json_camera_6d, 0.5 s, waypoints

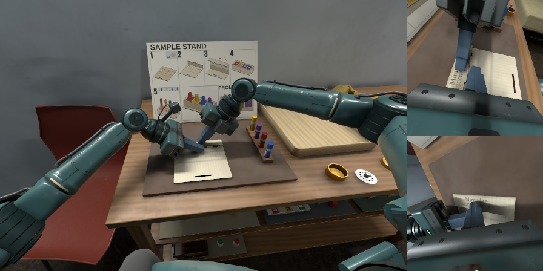R -7 15 567, -57 66 49, 81 35 47, 0. L -14 41 545, 81 37 46, 14 64 -76, 0. Base. Head -18 40. Camera 410, 0 -77 -64
{"right": {"position": [-0.007, 0.015, 0.567], "rotation": [-0.136, -0.666, 0.733, 0.814, 0.347, 0.467], "gripper": 0.000}, "left": {"position": [-0.014, 0.041, 0.545], "rotation": [0.575, -0.672, -0.467, 0.136, 0.641, -0.755], "gripper": 0.000}, "base": [0.000, 0.000, 0.000], "head": [-0.313, 0.698]}

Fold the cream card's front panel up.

{"right": {"position": [-0.010, -0.011, 0.571], "rotation": [-0.136, -0.665, 0.735, 0.814, 0.347, 0.465], "gripper": 0.000}, "left": {"position": [-0.015, 0.055, 0.556], "rotation": [0.602, -0.666, -0.441, 0.136, 0.629, -0.765], "gripper": 0.000}, "base": [0.000, 0.000, 0.000], "head": [-0.311, 0.697]}
